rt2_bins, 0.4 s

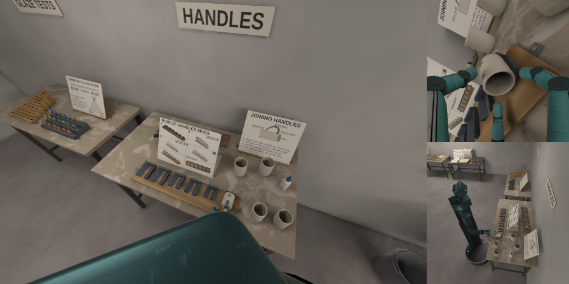R 212 310 52, 62 72 -31, -26 -19 -95, 76, tips 0 -46 152, 41 23 152, -40 23 152. Base. Head 70 48. Camera 57 75 884, 23 63 -74, 94 -34 0

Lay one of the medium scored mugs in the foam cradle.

0 113 112 141 128 128 128 123 128 128 128 128 128 128 128 128 128 128 128 128 128 128
